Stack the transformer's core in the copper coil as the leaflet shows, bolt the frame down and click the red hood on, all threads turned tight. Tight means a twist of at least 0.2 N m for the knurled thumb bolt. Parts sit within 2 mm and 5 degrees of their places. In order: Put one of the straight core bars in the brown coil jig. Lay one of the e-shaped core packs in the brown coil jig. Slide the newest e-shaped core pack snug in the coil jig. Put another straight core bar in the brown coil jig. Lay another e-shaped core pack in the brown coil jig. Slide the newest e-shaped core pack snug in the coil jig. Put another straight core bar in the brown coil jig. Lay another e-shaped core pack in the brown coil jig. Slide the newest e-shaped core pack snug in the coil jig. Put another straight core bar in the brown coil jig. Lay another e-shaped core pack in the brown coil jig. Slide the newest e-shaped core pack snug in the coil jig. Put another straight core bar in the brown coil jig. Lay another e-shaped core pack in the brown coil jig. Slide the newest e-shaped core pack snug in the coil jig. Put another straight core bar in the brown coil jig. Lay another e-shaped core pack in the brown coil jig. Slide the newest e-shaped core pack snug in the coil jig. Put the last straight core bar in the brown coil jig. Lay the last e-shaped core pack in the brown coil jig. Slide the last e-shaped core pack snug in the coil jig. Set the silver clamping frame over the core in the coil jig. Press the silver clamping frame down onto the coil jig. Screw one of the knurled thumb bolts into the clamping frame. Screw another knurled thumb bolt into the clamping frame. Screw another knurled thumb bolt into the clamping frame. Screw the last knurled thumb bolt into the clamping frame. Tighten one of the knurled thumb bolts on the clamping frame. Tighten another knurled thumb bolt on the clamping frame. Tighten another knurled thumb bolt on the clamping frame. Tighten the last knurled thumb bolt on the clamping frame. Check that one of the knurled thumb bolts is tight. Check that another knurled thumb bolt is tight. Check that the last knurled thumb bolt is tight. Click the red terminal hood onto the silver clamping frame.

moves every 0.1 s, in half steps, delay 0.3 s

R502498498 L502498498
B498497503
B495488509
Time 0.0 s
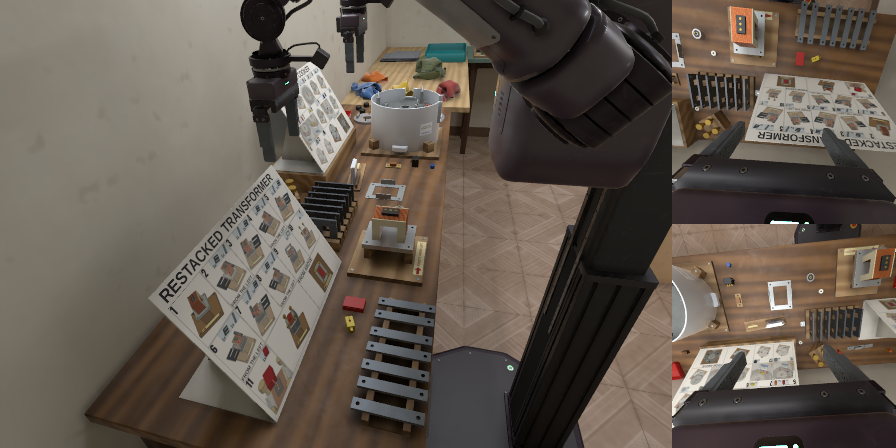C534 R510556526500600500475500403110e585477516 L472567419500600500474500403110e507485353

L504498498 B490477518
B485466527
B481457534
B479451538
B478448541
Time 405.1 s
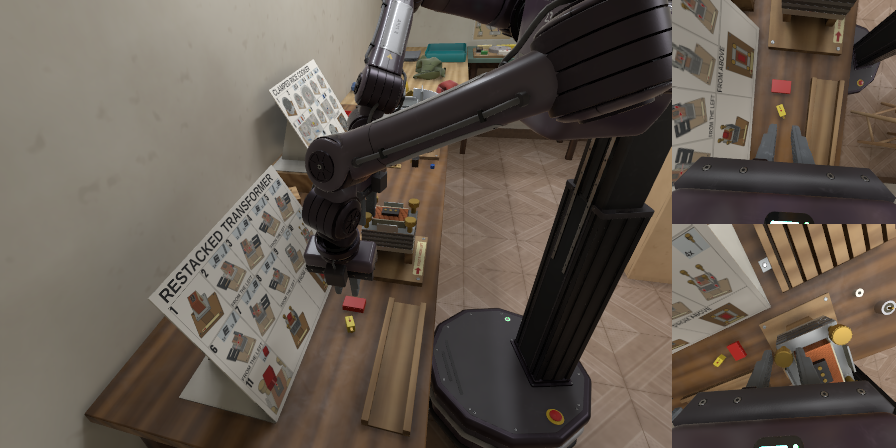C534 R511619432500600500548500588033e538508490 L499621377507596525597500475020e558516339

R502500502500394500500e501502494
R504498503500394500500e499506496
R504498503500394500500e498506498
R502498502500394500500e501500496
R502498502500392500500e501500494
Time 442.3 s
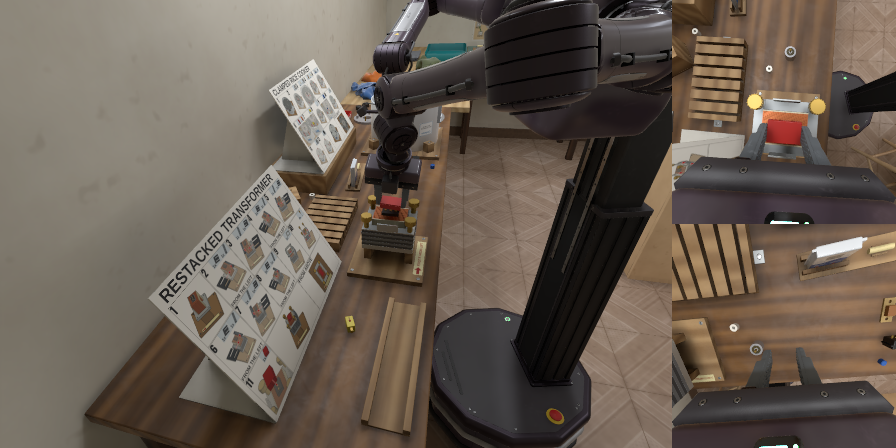C534 R534622507500600500526500596034e565518564 L526613438503593537596507475046e550518349

hold
hold
L502502498
L502506498
L502508498
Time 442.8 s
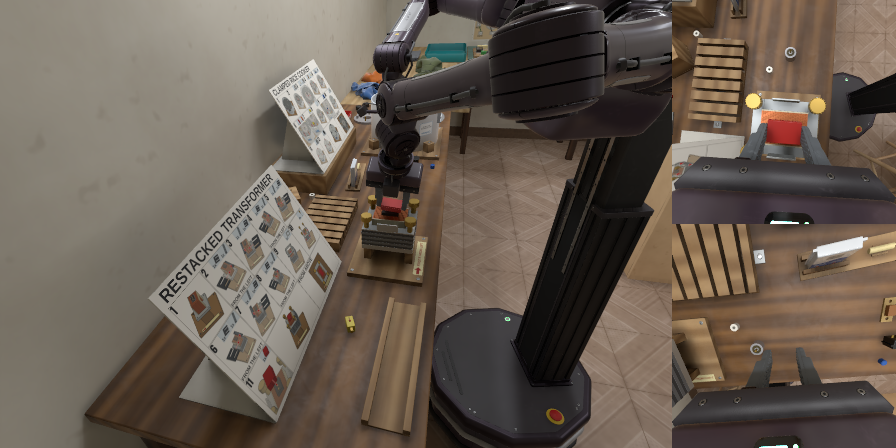C534 R534622506500600500526500596034e565518564 L526614438502592538596508475046e551520347

L502508500
L502506502
L499502504
L499500504
L499498504
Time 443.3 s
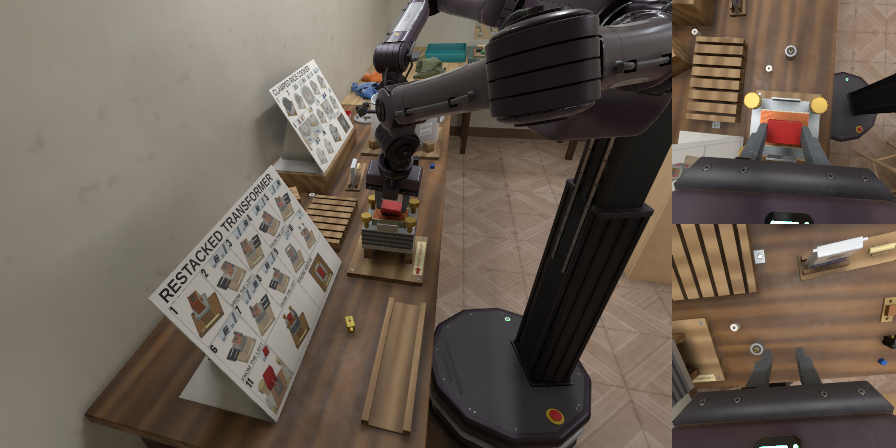C534 R534622506500600500526500596034e565518564 L526616438502592538596508475046e551520348

L499500506496500497500
L499500506491500496500
L499502506485500495500
L499504504483500495500
L499506504488500498500
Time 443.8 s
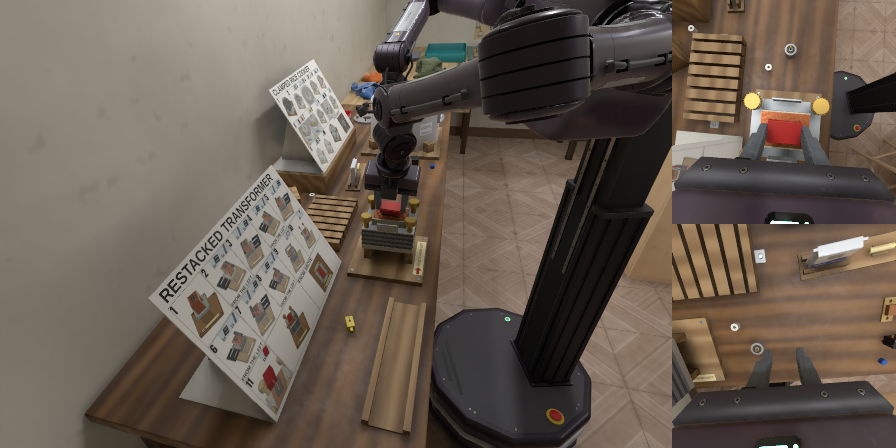C534 R534621506500600500526500596034e565518564 L526616438504594535597506474046e549520350

L502508502496500499500
L502510500
L502510500
L502512500
L502516500
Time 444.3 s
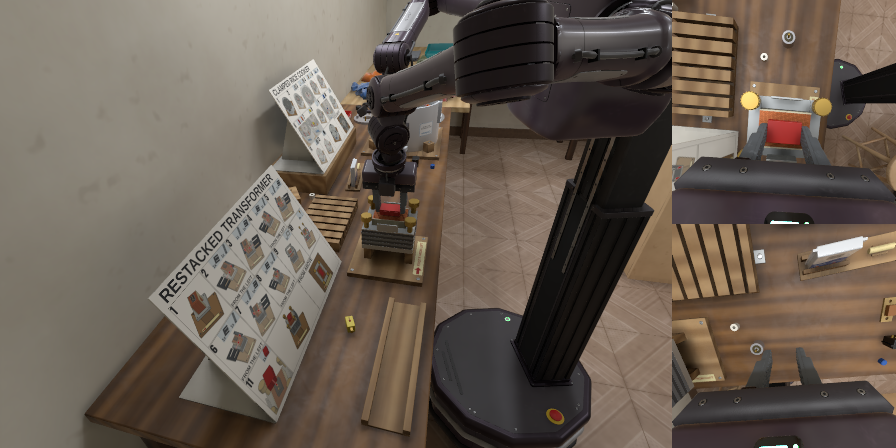C534 R534622506500600500526500596034e565518564 L526618439507597524597499475046e545519358

R500500500500498500500 L502518500
hold
hold
hold
L502510500
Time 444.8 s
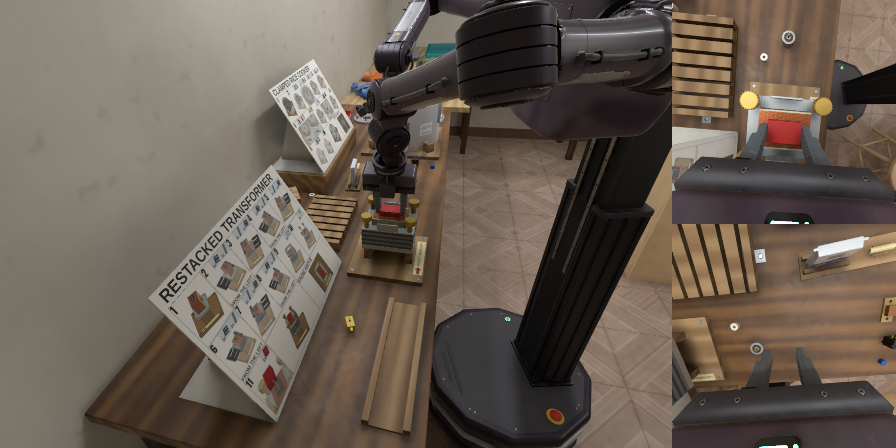C534 R534621506500600500525500597034e565518564 L526618438507597525597500474046e545519358

L502504500
L502500500
L502496500
hold
hold
hold
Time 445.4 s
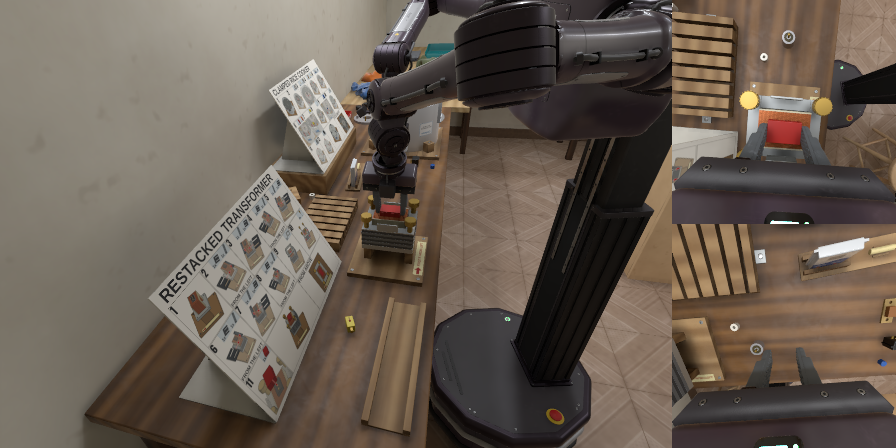C534 R534622506500600500525500597034e565518564 L526618438507597525597500475046e545519358

L502498498500500500500
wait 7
L502498498500500500516
hold
hold
hold
hold
L502500498
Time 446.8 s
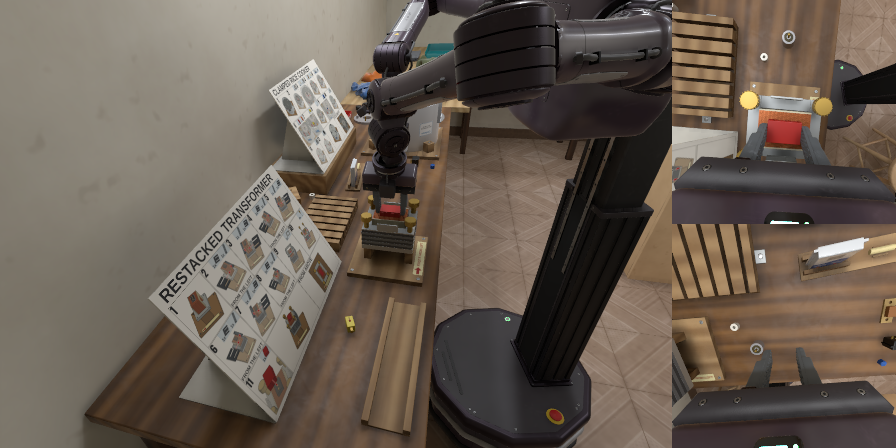C534 R534622506500600500525500597034e565518564 L526618438507597525597500475052e545519357

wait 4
L499458494
L497422483
L488432453
L483462424
L478476409
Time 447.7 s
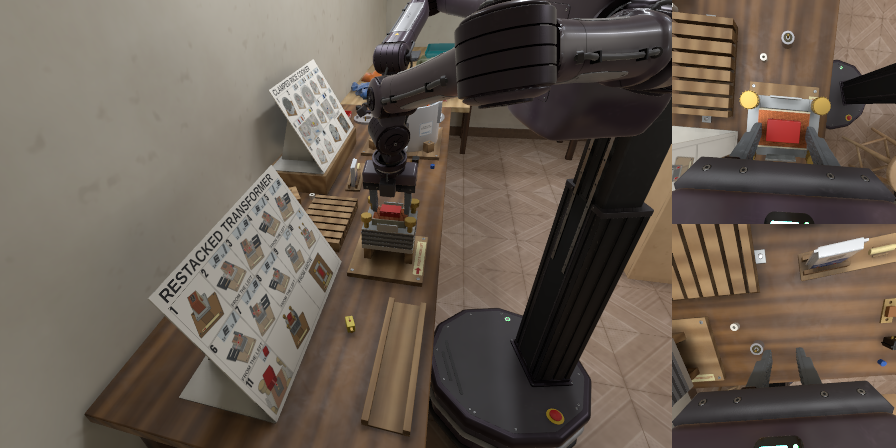C534 R534622506500600500525500597034e565518564 L526615438507597525597500475062e546518357

L477478406
L476478408
L479478417
L489486449
hold
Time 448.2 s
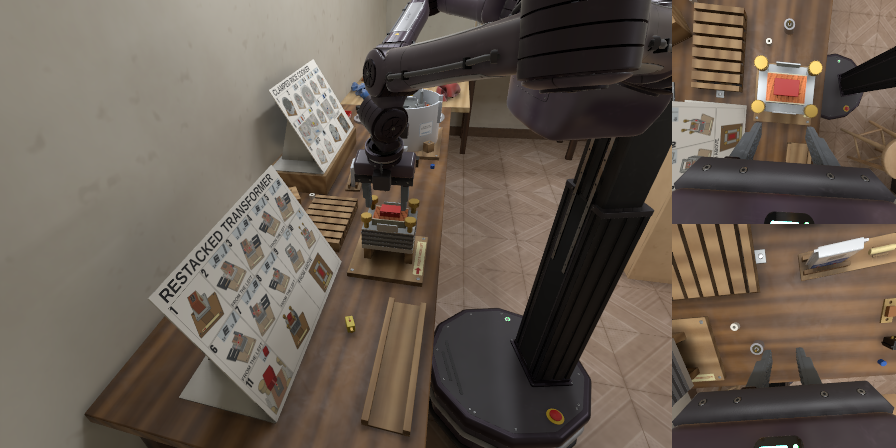C534 R534622506500600500525500597034e565518564 L520603419507597525597500475062e556512343

L502500500
hold
hold
hold
L502498498
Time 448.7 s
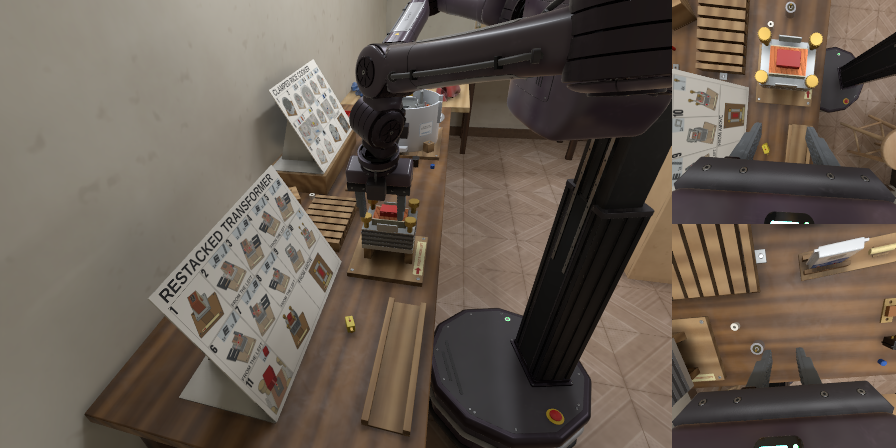C534 R534622506500600500525500597034e565518564 L518600407507596525597500475062e562511337

hold
hold
hold
hold
hold
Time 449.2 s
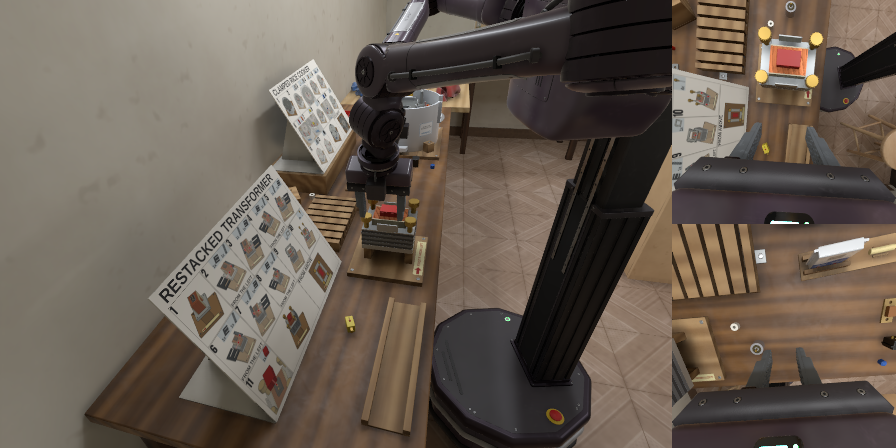C534 R534622506500600500525500597034e565518564 L518600407507597525597500475062e562511337

hold
hold
hold
hold
hold
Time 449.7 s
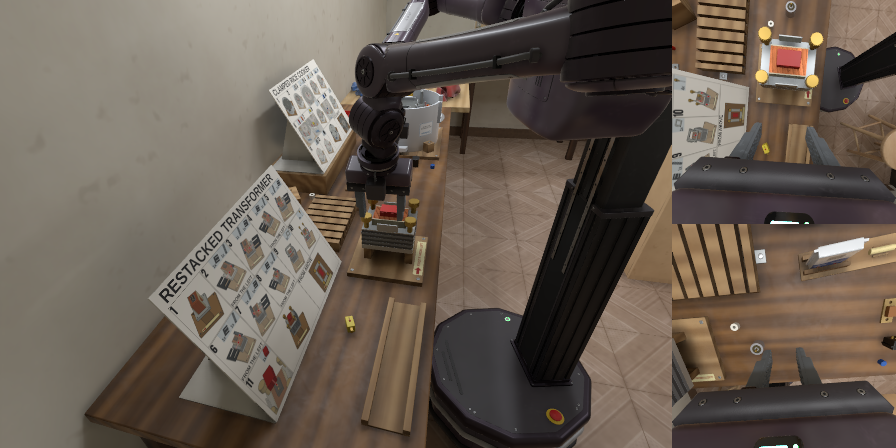C534 R534622506500600500525500597034e565518564 L517600407507597525597500475062e562511337

done
